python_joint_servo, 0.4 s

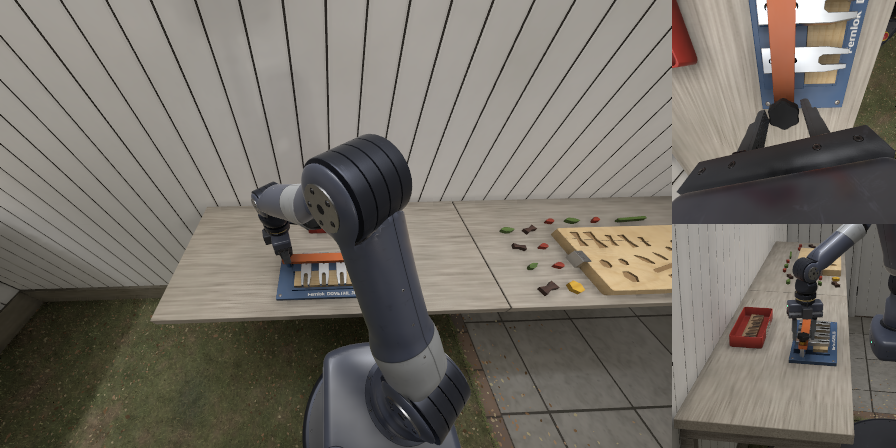R joints -39 37 85 0 59 114, 423 293 89, 0 0 -100, -96 -27 0, 48. Torso joints 499. Base. Camera 19 152 673, 66 -3 -75, -4 -100 0
arm.servo_j([-0.679, 0.642, 1.476, -0.001, 1.024, 1.981])
arm.gripper.move(0.048)
torso.move(0.499)
base.move(0.000, 0.000, 0.000)

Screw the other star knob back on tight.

arm.servo_j([-0.674, 0.641, 1.477, 0.004, 1.023, 1.008])
